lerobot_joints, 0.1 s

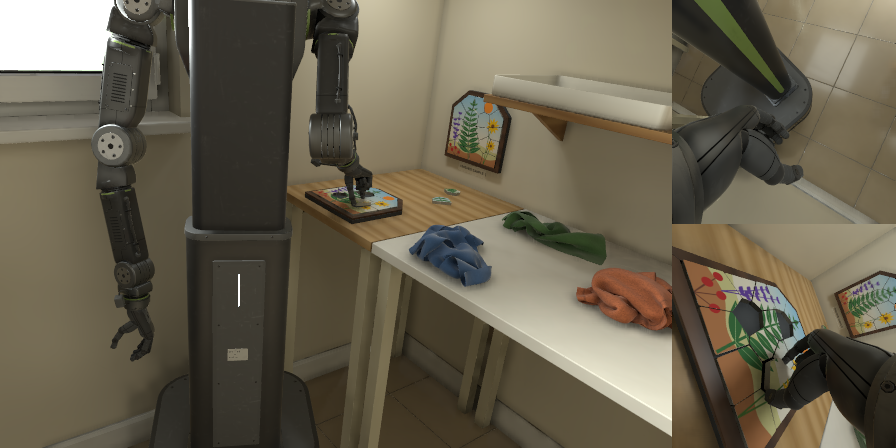R joints -49 -6 12 129 -28 -54 33, 188 -337 838, -16 -20 -97, 78 -62 0, 27, tips 13 13 104, 13 66 106, 6 38 52, -8 36 47, -18 35 43. L joints -7 15 -105 27 -21 -13 35, -64 266 530, -8 60 -80, 6 80 60, 40, tips 13 -13 104, 18 -66 105, 3 -66 106, -10 -66 102, -23 -68 92. Torso joints 854. Base. Camera -1234 24 1335, 91 -19 -37, -18 -98 8
{"right_j1.pos": -48.7, "right_j2.pos": -6.2, "right_j3.pos": 11.9, "right_j4.pos": 128.9, "right_j5.pos": -28.0, "right_j6.pos": -54.3, "right_j7.pos": 33.5, "right_grip.pos": 33, "right_thumb_x.pos": 12.7, "right_thumb_y.pos": 12.7, "right_thumb_z.pos": 104.1, "right_index_x.pos": 12.5, "right_index_y.pos": 65.6, "right_index_z.pos": 105.6, "right_middle_x.pos": 5.6, "right_middle_y.pos": 38.1, "right_middle_z.pos": 52.3, "right_ring_x.pos": -8.3, "right_ring_y.pos": 36.0, "right_ring_z.pos": 46.7, "right_little_x.pos": -18.2, "right_little_y.pos": 34.8, "right_little_z.pos": 42.8, "left_j1.pos": -6.6, "left_j2.pos": 15.2, "left_j3.pos": -104.6, "left_j4.pos": 26.5, "left_j5.pos": -20.9, "left_j6.pos": -12.6, "left_j7.pos": 34.6, "left_grip.pos": 50, "left_thumb_x.pos": 12.7, "left_thumb_y.pos": -12.9, "left_thumb_z.pos": 104.4, "left_index_x.pos": 17.6, "left_index_y.pos": -65.5, "left_index_z.pos": 105.2, "left_middle_x.pos": 3.4, "left_middle_y.pos": -65.9, "left_middle_z.pos": 105.8, "left_ring_x.pos": -10.4, "left_ring_y.pos": -66.0, "left_ring_z.pos": 102.2, "left_little_x.pos": -22.9, "left_little_y.pos": -68.1, "left_little_z.pos": 91.8, "t1.pos": 853.7, "forward.pos": 0.0, "left.pos": 0.0, "turn_left.pos": 0.0}

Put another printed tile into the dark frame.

{"right_j1.pos": -48.7, "right_j2.pos": -4.4, "right_j3.pos": 10.8, "right_j4.pos": 127.8, "right_j5.pos": -28.7, "right_j6.pos": -54.6, "right_j7.pos": 35.9, "right_grip.pos": 14, "right_thumb_x.pos": 12.9, "right_thumb_y.pos": 22.0, "right_thumb_z.pos": 102.8, "right_index_x.pos": 13.4, "right_index_y.pos": 55.7, "right_index_z.pos": 104.5, "right_middle_x.pos": 5.6, "right_middle_y.pos": 37.8, "right_middle_z.pos": 52.7, "right_ring_x.pos": -8.4, "right_ring_y.pos": 36.2, "right_ring_z.pos": 46.4, "right_little_x.pos": -17.8, "right_little_y.pos": 34.4, "right_little_z.pos": 43.2, "left_j1.pos": -6.8, "left_j2.pos": 14.7, "left_j3.pos": -104.2, "left_j4.pos": 25.5, "left_j5.pos": -21.7, "left_j6.pos": -12.1, "left_j7.pos": 35.1, "left_grip.pos": 50, "left_thumb_x.pos": 12.8, "left_thumb_y.pos": -13.2, "left_thumb_z.pos": 104.0, "left_index_x.pos": 17.6, "left_index_y.pos": -65.6, "left_index_z.pos": 105.2, "left_middle_x.pos": 3.4, "left_middle_y.pos": -65.9, "left_middle_z.pos": 105.8, "left_ring_x.pos": -10.4, "left_ring_y.pos": -65.9, "left_ring_z.pos": 102.2, "left_little_x.pos": -22.6, "left_little_y.pos": -67.3, "left_little_z.pos": 92.1, "t1.pos": 854.4, "forward.pos": 0.0, "left.pos": 0.0, "turn_left.pos": 0.0}
